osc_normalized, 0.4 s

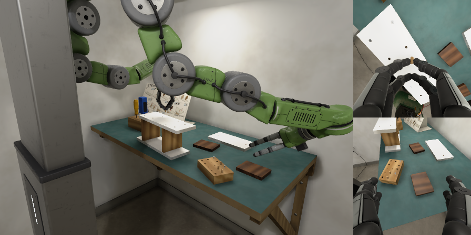R 530 -328 170, 18 78 -60, 97 -23 0, 126, tips 18 -79 144, 18 79 144, -18 79 144, -18 -79 144. L 508 226 223, 0 0 -100, 76 -65 0, 3, tips 19 9 147, 18 -11 147, -18 -6 146, -18 6 146. Base. Camera -263 -646 503, 67 69 -28, 72 -70 0

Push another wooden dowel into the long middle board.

[0.000, 0.002, 0.001, 0.000, 0.000, 0.000, -1.00, 0.000, 0.000, 0.000, 0.000, 0.000, 0.000, 0.000, 0.000, 0.000, 0.000, 0.000, 0.000, 0.013, 0.146, -0.080, -0.001, -0.003, 0.110, 1.00, 0.000, 0.000, 0.000, 0.000, 0.000, 0.000, 0.000, 0.000, 0.000, 0.000, 0.000, 0.000, 0.000, 0.000, 0.000]
